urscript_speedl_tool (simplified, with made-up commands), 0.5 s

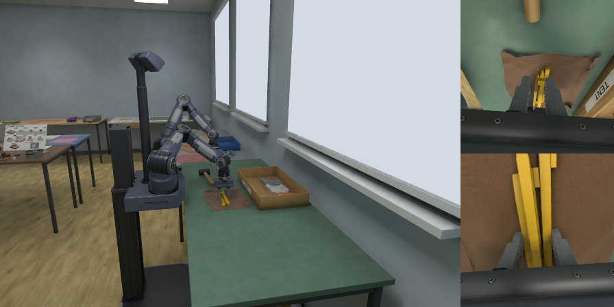R -39 673 1556, 0 100 0, -98 0 -20, 38. L -97 548 1739, 8 92 -38, 98 0 20, 20. Base. Camera 688, 0 25 97, 100 0 0

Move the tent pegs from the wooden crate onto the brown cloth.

right: speedl(in_tool([0.000, 0.001, -0.001, 0.00, 0.00, 0.00]), a=5)
right: rq_move(132)
left: speedl(in_tool([0.000, 0.000, 0.000, 0.00, 0.00, 0.00]), a=5)
left: rq_move(209)
set_base([0.000, 0.000, 0.000])
